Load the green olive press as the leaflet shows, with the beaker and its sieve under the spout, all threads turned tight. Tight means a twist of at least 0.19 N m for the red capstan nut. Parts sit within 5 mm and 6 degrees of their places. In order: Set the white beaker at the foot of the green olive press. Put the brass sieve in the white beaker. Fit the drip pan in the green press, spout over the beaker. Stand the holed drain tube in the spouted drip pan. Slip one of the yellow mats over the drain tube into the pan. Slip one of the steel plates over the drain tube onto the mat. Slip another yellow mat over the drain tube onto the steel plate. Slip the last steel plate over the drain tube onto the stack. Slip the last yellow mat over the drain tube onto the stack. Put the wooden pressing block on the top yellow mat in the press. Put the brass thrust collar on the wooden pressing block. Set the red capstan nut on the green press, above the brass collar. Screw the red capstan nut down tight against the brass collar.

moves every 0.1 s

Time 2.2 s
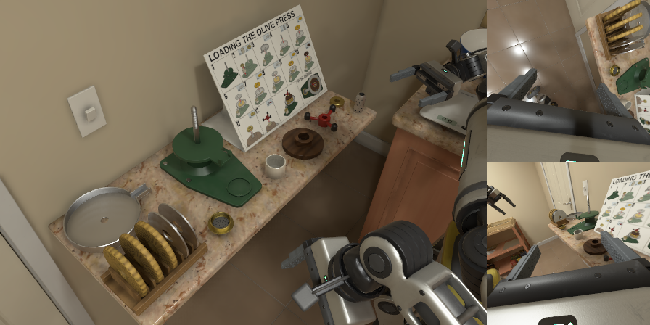C546 R604653475408507462461499592110e697599466 L519644323459590515478474594110e582611257

R498499495498497499500
R497499491497494499500e499504504
R496498488496491499500e500508506
R495498485495489498500e498509509
R495499482495486496500e497508511
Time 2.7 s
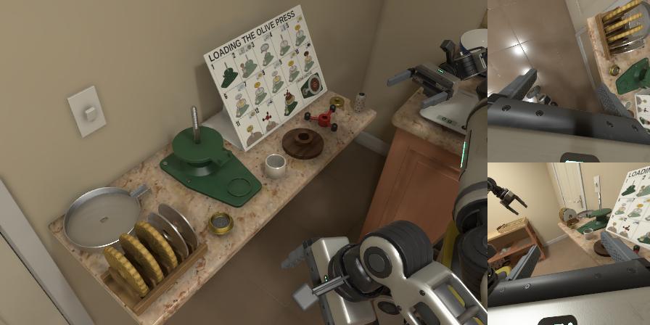C546 R602652470414506450450506586110e696601469 L519644323459590515478474594110e582611257

R495499479495484495500e495510513
R496499477495482493500e495511514
R498501476495481491500e493512516
R500502476496480489500e491513517
R501504477499480487500e488514518
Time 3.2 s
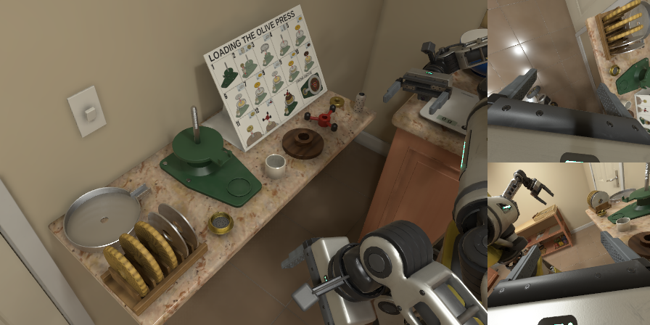C546 R600652457437512423426523564110e692607478 L519644323459590515478474594110e582611257

R502506479501480485500e488515518
R503508483504480483500e485516520
R503511487508482481500e485516519
R502513492511485480500e482515519
R500514497514488480500e480515519
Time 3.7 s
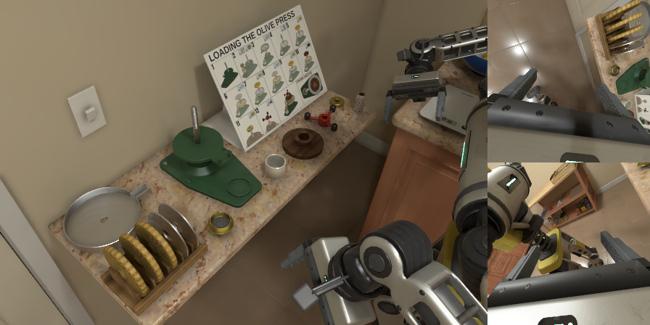C546 R602657449471533410419541541110e684616488 L519644323459590515478474594110e582611257

R496513503518492481500e478514518
R491513508521496482500e477513518
R487511513523500484500e475513517
R482508517525505487500
R477504520525510490500
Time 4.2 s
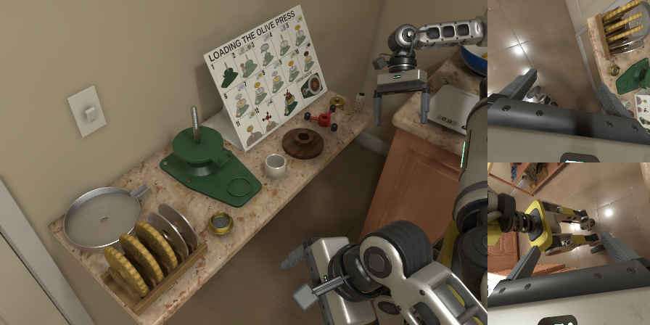C546 R596664454496573432432548555110e670623497 L519644323459590515478474594110e582611257

R472499522525514494500
R469494523524517498500
R467488522522520501500
R465483521519522505500
R465478520516523508500
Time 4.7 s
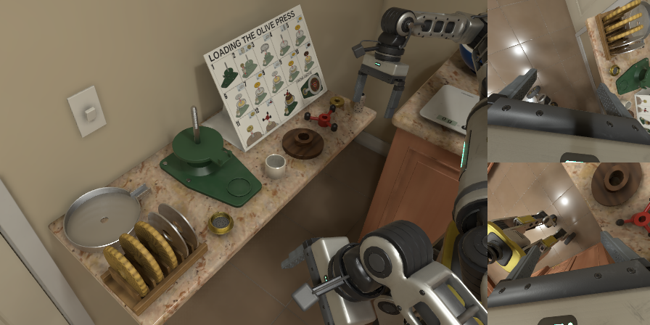C546 R579659466482594471458519589110e655627503 L519644323459590515478474594110e582611257

R466474518513524510500e475504505
R468471515510523512500e475504504
R472470513508522513500e477503503 Le501498500
R475470511505521513500e479500502
R479472508503519513500e481500501
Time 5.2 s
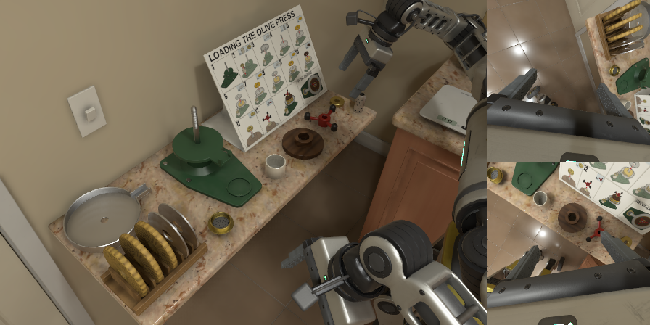C546 R562644473456590501498497600110e642628505 L519644323459590515478474594110e582611257

R482472506502516513500e484500501
R485475505501514512500e488499501
R488479504500512511500e490499500
R492483503499509508500e491500500
R495488502499506506500
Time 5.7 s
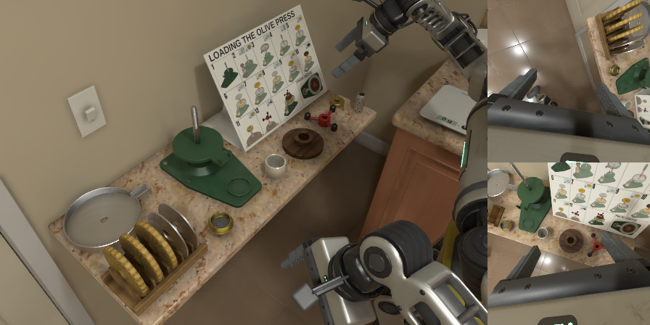C546 R555631476440579515523499597110e635627505 L519644323459590515478474594110e582611257

R496492501
R498497500500501501500
hold
hold
hold
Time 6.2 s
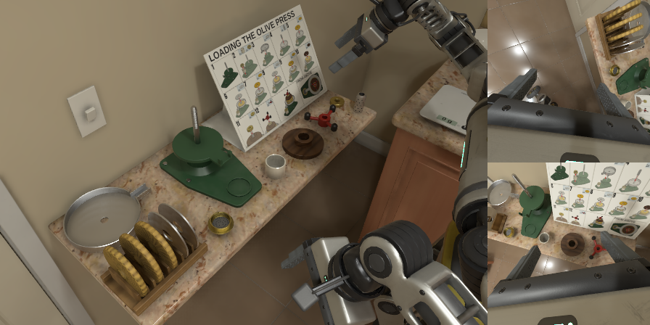C546 R554629476438577517526500597110e634627505 L519644323459590515478474594110e582611257

B507500495
B521500486
B537499476
R497502503 B547499470
L498501502 B551499467
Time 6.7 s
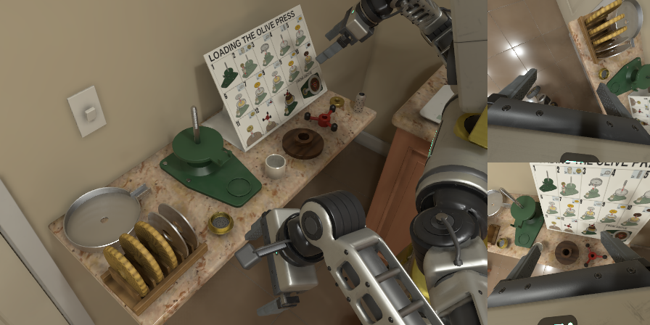C546 R547629489440577521533500594110e630627510 L501644339460590518485474596110e562611266

B546499470
B536499477
B520499487
R502499498
hold
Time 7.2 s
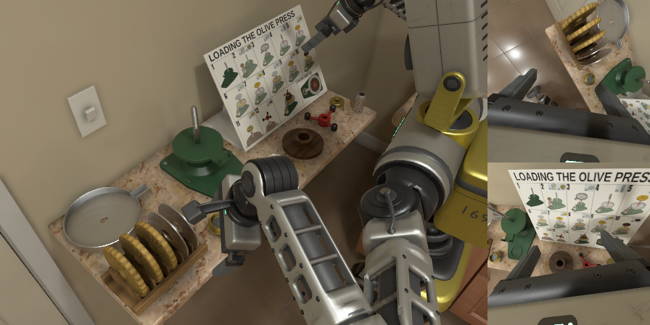C546 R542629500441577525539500592110e625627517 L487644353462590520491475596110e540611279

hold
hold
hold
hold
hold
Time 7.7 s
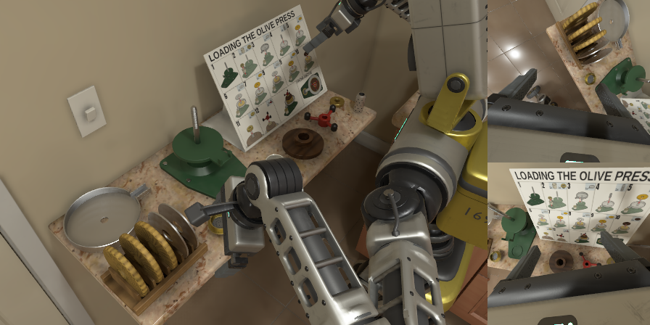C546 R543629499441577525539500592110e626627517 L488644352462590520491474596110e541611278

hold
L499501502500501500500
L498503505499503500500
L496505508499505500500
L495507511499506500500e484507503
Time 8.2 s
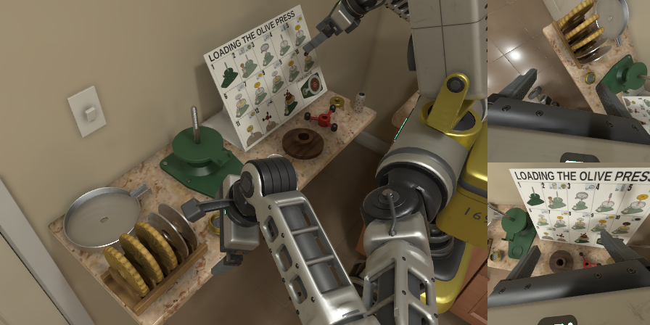C546 R542629499441577525539500592110e626627517 L486645355463590521496475597110e538611279

L495509514499508501500e479513505
L494511518498510501500
L494513523498512501500
L494514527498514501500
L495515530498515502500
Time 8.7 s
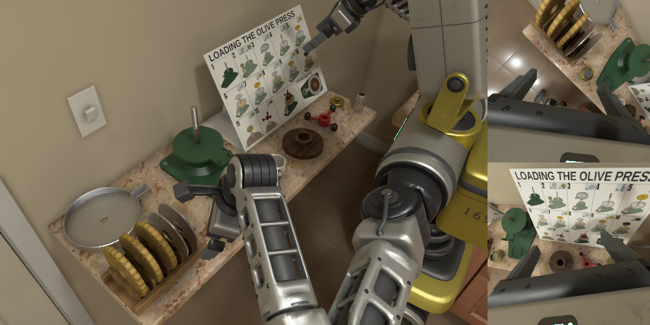C546 R542629499441577525539500592110e626627517 L483652367466590526518479596110e523618284

L497517533498516503500
L500517537499517503500
L502517541499518503500e465522529
L505517544499519504500e467524534
L509516546499519504500e469524537
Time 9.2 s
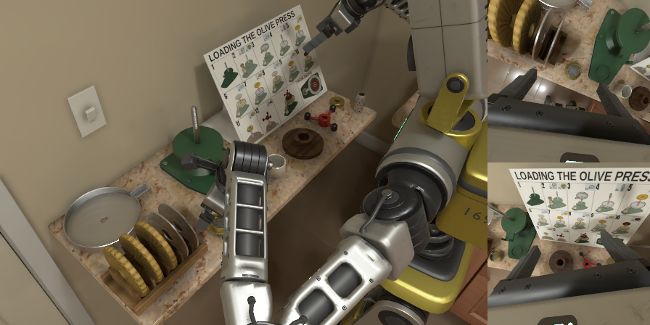C546 R542629499441577525539500592110e626627517 L484662389471589534550484585110e504631298

L513516547500519504500
L516515548500520505500
L520513547501519506500
L524511546502518506500
L527509545502518505500e489524545
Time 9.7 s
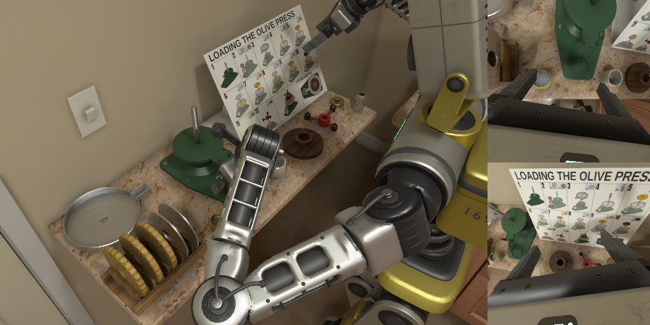C546 R542629499441577525539500592110e626627517 L494669414476587544578490562110e492643321

L528506543502517505500e492523545
L529504540503516506500e496519542
L529503536503515506500e498516537
L529501531503513505500e501514535
L527499527503512504500e503512532
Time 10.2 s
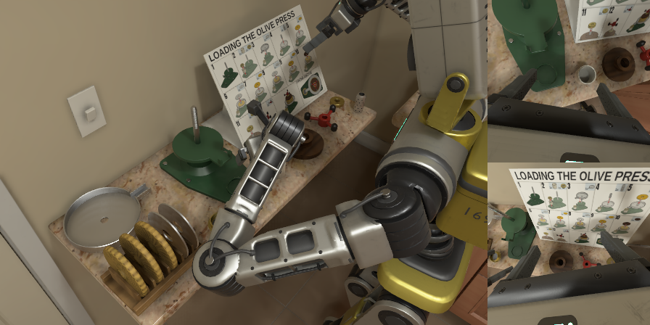C546 R542629499441577525539500592110e626627517 L510671434482582554593496537110e489653344

L525499523503510504500e503510527
L522499519503508503500e504508523
L518498515503507502500e504506518
L513499511502505502500e503504513
L508499507501503501500
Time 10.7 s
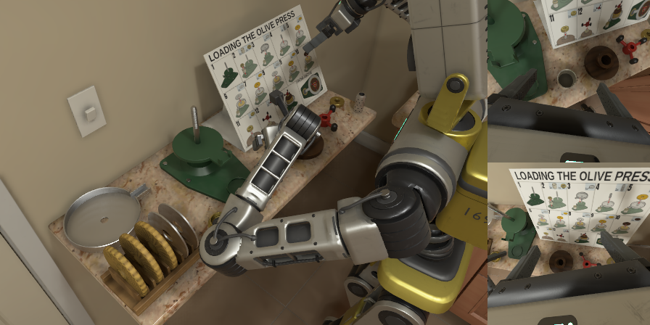C546 R542629499441577525539500592110e626627517 L520670443485579560597500524110e491657356

hold
hold
hold
hold
R507509504499506500460 L501516500500500500474
R514518507499512499460 L501531501
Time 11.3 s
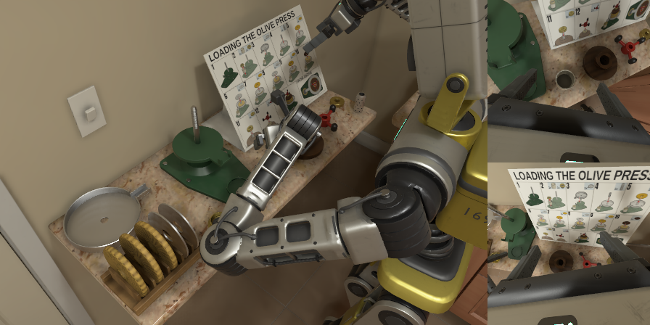C546 R544630500442577526542500591093e627628517 L520672444486579560597500524106e492658356

R519523510499516499465 L500535501500500501500
R521526511498518499500 L499530501
R523528511498519499500 L500518500
R523528511498519499500
R523528511498519499500 L500500500
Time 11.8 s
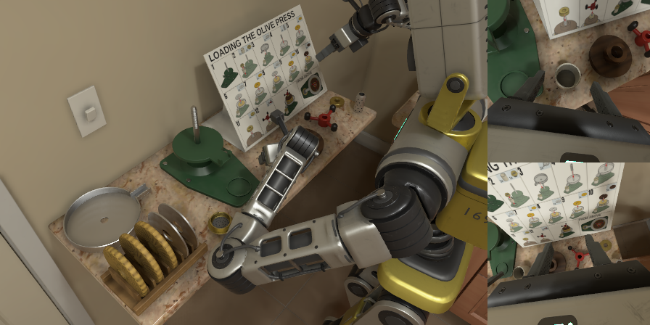C546 R555645506455579541569502572058e638629514 L520685444485579560597501524084e495664352

R523528512499519498500
R523527512499519498500
R522527512498519499500
R523528512498519499500
R524528512498519499500
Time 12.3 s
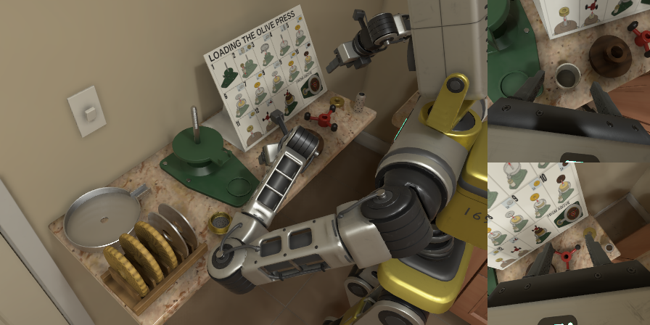C546 R567660512474581552590502543058e647629512 L520685444485579560597501524084e495664352

R526528512498519499500
R528528512498519498500
R531528511498519498500
R534527511498519499500
R533523511499516499500
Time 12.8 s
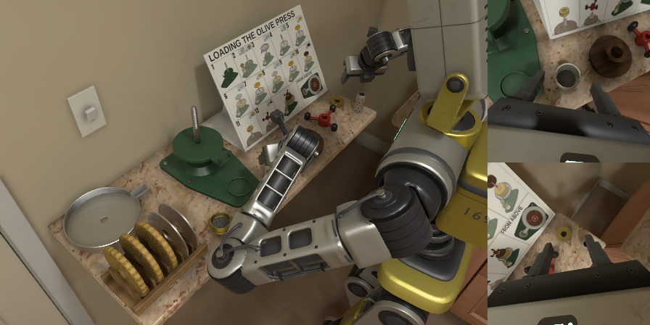C546 R583675519495584555600501508058e656625507 L520685444485579560597501524084e495664352

R528517510499512499500
R516509506
R505503502500502500500
R500500500
hold
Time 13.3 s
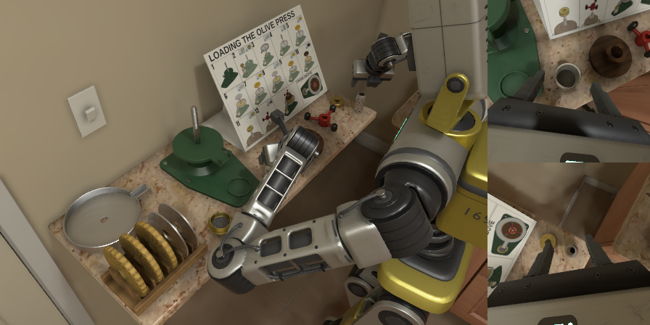C546 R591680522502584554600500496058e660622505 L520685444485579560597501524084e495664352

L500502501
L499511506501500500500
L498521510
R500500500 L497526512
L497525512
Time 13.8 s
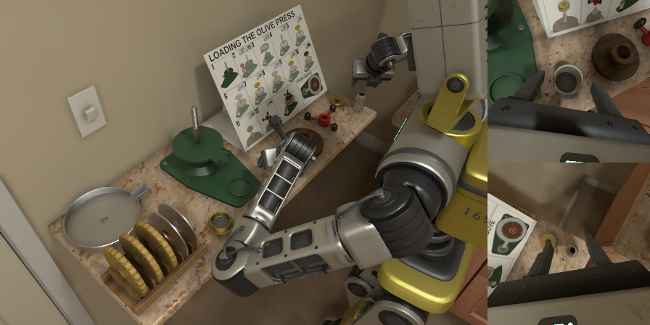C546 R591680522502584554600500497058e660622505 L519692448485578560597500524084e497668352

L498520510500500499500
L499515507
L499508503
hold
hold
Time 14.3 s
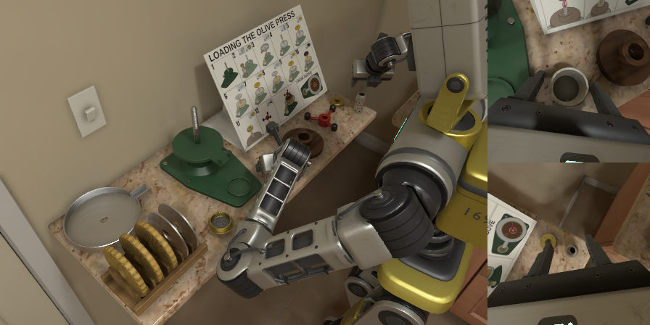C546 R591680522502584554600500497058e660622505 L519699451486578560597500524084e499670353

L500500500500500500460
L500500500500500500460
L500500500500500500460
L500499500500500500490
L500500500500500500490
L500500501500500500490
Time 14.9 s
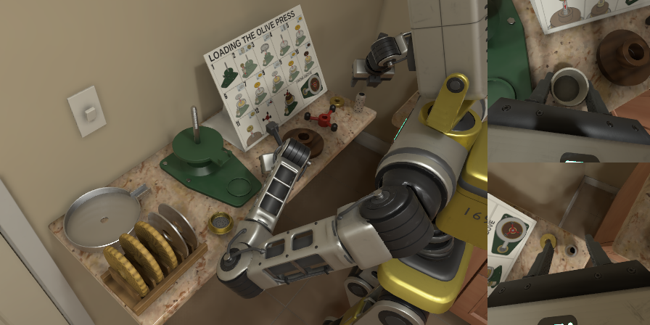C546 R591680522502584554600500497058e660622505 L518699451486578560597500524055e499670353

hold
L500500500
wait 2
L499483499
L495469496500498500500
L481473488500492500500
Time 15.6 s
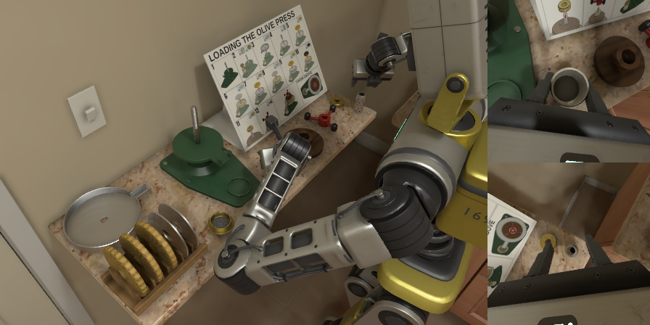C546 R591680522502584554600500497058e660622505 L518694451485578560597500524055e497668354

L466486479500486500500
L456497473500485500500
L455505471500487500500
L461508475500491500500
L470507481500494501500
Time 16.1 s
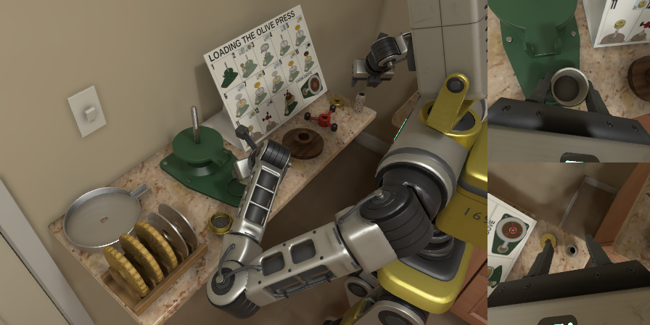C546 R591680522502584554600500497058e660622505 L499690438472579555589499545055e495664338

L484504490
L495501497500499500500
hold
hold
L501504500500499500500e499499500
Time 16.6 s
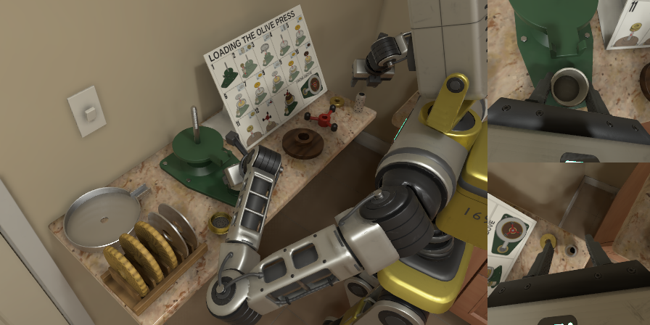C546 R591680522502584554600500497058e660622505 L493692434470578554587500549055e496663335

L502509500
L501510500
L500509500
hold
hold
